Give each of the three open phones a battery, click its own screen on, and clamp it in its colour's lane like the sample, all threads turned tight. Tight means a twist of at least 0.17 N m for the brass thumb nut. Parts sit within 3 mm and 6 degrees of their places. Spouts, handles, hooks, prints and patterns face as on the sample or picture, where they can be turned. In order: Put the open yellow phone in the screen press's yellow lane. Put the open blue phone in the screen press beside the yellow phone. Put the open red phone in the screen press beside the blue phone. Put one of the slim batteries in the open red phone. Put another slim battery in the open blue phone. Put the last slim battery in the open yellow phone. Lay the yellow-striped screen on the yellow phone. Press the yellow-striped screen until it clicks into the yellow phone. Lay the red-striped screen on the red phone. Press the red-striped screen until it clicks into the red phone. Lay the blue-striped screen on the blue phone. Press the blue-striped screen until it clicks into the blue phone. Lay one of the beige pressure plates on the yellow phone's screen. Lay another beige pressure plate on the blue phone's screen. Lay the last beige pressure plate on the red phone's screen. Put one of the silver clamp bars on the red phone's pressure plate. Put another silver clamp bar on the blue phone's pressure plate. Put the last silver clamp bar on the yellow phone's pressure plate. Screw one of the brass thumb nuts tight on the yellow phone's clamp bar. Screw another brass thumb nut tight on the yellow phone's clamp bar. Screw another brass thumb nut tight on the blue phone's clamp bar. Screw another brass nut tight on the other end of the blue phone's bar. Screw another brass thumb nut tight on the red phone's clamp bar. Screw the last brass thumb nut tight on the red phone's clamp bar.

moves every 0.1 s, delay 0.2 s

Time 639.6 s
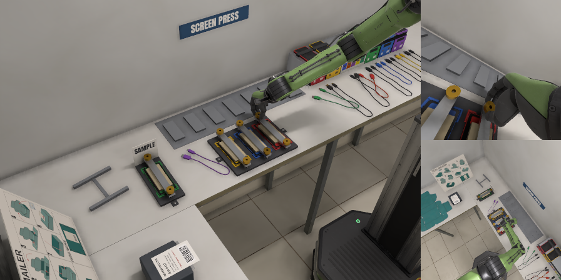C545 R545773557500600499469501595017t510531623i525561624m507564625r490543556e620697555

R499499500502524501500t513534484i496487495
R499499501502524501500
R500499501503523501500t511526490i497490496m499486494
R501499501502515500500t504509498i499497499m500495498
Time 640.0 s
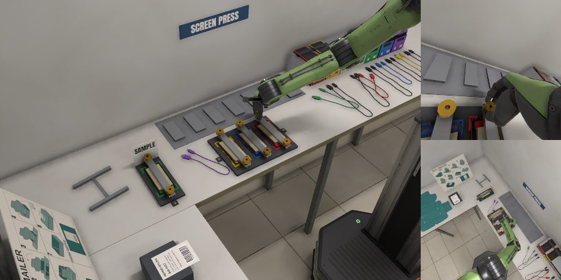C545 R545774557499600501504499600017t510531623i525561624m507565625r490543556e613699548

Rt500499500i501501500m500501500
R503499500t501498500i501502500m500501500
Rt501497500i500504500m500502500
Rt501497500i500504500m500504500
